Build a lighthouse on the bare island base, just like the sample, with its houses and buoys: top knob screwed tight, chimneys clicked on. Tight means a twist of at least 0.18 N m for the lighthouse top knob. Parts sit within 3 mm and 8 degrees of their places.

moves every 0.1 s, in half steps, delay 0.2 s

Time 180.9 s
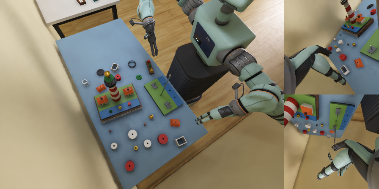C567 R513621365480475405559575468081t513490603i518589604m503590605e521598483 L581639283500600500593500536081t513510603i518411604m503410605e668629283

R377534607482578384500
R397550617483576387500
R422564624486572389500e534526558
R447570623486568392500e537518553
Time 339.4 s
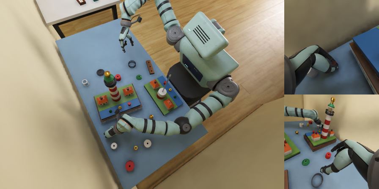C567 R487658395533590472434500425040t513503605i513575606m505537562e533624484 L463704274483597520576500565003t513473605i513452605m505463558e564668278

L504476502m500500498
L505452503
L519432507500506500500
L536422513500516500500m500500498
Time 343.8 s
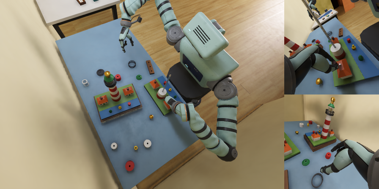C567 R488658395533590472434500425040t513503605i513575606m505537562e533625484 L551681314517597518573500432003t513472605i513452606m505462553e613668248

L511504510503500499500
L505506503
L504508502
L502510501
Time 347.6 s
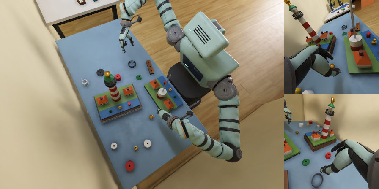C567 R488658395533590472434500425040t513503605i513575606m505537562e533624484 L540680294515595529588501453022t512485604i513436605m505464562e617666247

L452506411504464500500t501504500i500496500
L451506412504464500500t501502500i500498500
L453508413504464500500t500505500i500495500
L453508413504464500500t500502500i500498500
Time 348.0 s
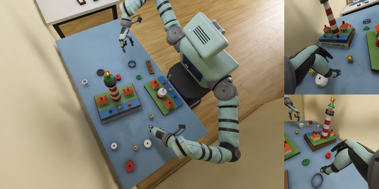C567 R488658395533590472434500425040t513503605i513575606m505537562e533625484 L529682274508593537598501478028t512489604i513433605m505463562e616668248

L453506413504466500500t500505500i500495500
L451506412504466500500t500502500i500498500
L450508414504464502500t500505500i500495500
L452506415503464504500t500502500i500499500
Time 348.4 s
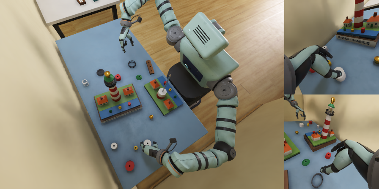C567 R488658395533590472434500425040t513503605i513575606m505537562e533625484 L518684255498590543600500504034t513492604i513429605m505463563e610668249

L453506413505464504500t500505500i500495500
L454508416505464503500t500502500i500498500
L459516427504468502500t500505500i500495500
L466524442501474503500i500497500
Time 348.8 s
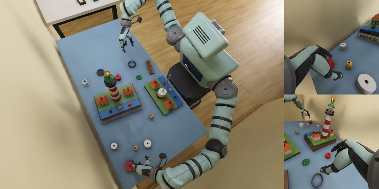C567 R488658395533590472434500425040t513503605i513575606m505537562e533624484 L505686233484587546594500533041t512497604i512423605m505463563e596666253

L481528466499482502500
L493526488
L499516497
L502504501
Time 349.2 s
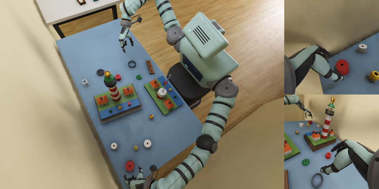C567 R487658395533590472434500425040t513503605i513575606m505537562e533624484 L499691222477586545588499547047t512501604i512420605m505463563e589664256

hold
hold
hold
hold
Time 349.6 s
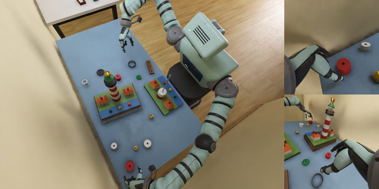C567 R488658395533590472434500425040t513503605i513575606m505537562e533624484 L498693221476587544588500548047t513502604i512420605m505463563e588665256

hold
L505496504
hold
L505494504
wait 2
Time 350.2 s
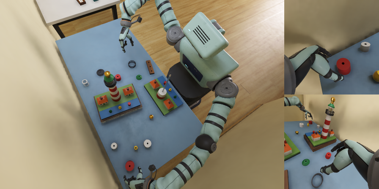C567 R488658395533590472434500425040t513503605i513575606m505537562e533624484 L499693221476587544588500548047t513502604i512420605m505463563e588666256

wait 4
Lt500502500i502497500m500499509
Lt500505500i503494500m499492527
L504498502t500508499i505492499m498468539
Lt500507499m499450531
Lm500456515
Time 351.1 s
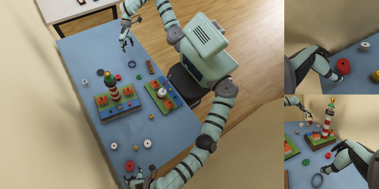C567 R488658395533590472434500425040t513503605i513575606m505537562e533624484 L499693222476587544588500548052t512504604i514416605m505463574e589666256

Lm500478502
Lm500491500
hold
L502500505t500490501i500505501m500505500
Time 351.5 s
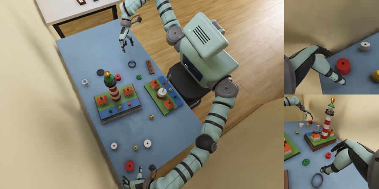C567 R488658395533590472434500425040t513503605i513575606m505537562e533624484 L499693222476587544588500548081t512511603i518411604m504414605e589666256

L499508511t500489502i500511501m500510500
L497514516t500492501i500506501m500511500
L496516518t500495500i500504500m500504500
L495518515i500503500m500504500
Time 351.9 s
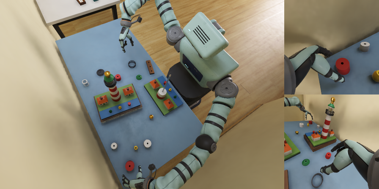C567 R488658395533590472434500425040t513503605i513575606m505537562e533624484 L498694222476587544588500548074t512503604i518417606m504417605e589667256

L495516515t500497500
L497516516t500498500i500503500m500503500
L497516516t500496500i500501500m500501500
L497510512t501489500i500505500m500503499
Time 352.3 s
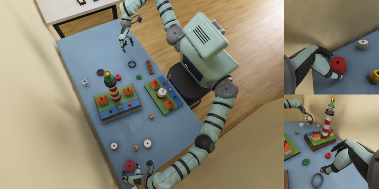C567 R488658395533590472434500425040t513503605i513575606m505537562e533624484 L496699226476587544588500548063t513498605i518423606m504423606e589670256

L501506507t500497500i500503500m500505500
L503502504t500497500i500508500m500505500
Lt500497500i500503500m500505500
Li500503500m500505500
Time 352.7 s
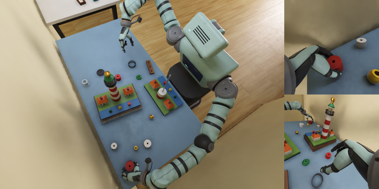C567 R488658395533590472434500425040t513503605i513575606m505537562e533624484 L495702228476587544588500548052t513491605i518427606m504427605e590672257

Lt500496500i500504500m500505500
Lt500496500m500505500
Lt500501500i500505500m499500500
Li500506500m500499500
